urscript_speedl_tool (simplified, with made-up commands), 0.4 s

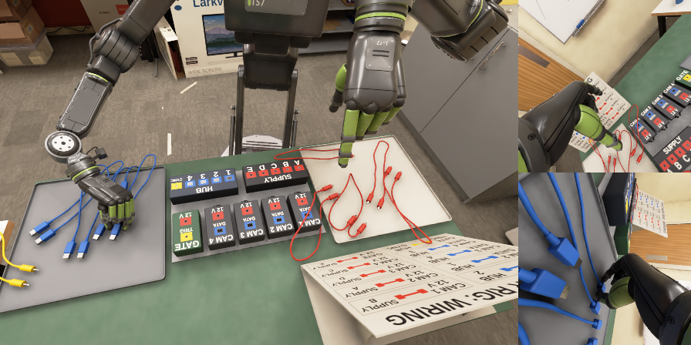R -335 609 239, -4 73 -68, 100 0 -6, 10, tips 14 29 124, 15 65 126, 6 44 74, -10 40 66, -21 39 60. L 140 275 272, 0 100 0, 5 0 100, 72, tips 15 12 123, 15 -105 124, 6 -44 74, -10 -40 66, -21 -39 60. Base. Camera 625, 4 82 56, 100 -5 0

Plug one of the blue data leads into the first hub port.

right: speedl(in_tool([0.000, 0.000, 0.000, 0.00, 0.00, 0.00]), a=5)
right: rq_move(255)
right: set_thumb([0.000, 0.011, 0.001])
right: set_index([0.003, -0.012, 0.002])
right: set_middle([0.000, 0.000, 0.000])
right: set_ring([0.000, 0.000, 0.000])
right: set_little([0.000, 0.000, 0.000])
left: speedl(in_tool([-0.001, 0.000, 0.000, 0.00, 0.00, 0.00]), a=5)
left: rq_move(65)
left: set_thumb([0.000, 0.000, 0.000])
left: set_index([0.000, 0.000, 0.000])
left: set_middle([0.000, 0.000, 0.000])
left: set_ring([0.000, 0.000, 0.000])
left: set_little([0.000, 0.000, 0.000])
set_base([0.000, 0.000, 0.000])
